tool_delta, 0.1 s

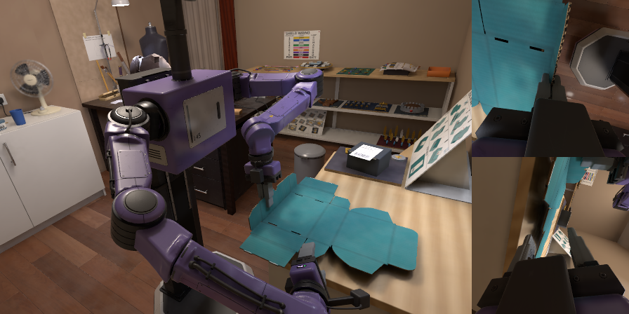R 140 506 471, 30 29 91, -29 -88 38, 58. L 58 499 700, 8 98 -18, -84 17 51, 7. Base. Camera 573, -3 44 90, 100 7 0

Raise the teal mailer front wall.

R500500499500500500500 L511503487516507500493 B500500500
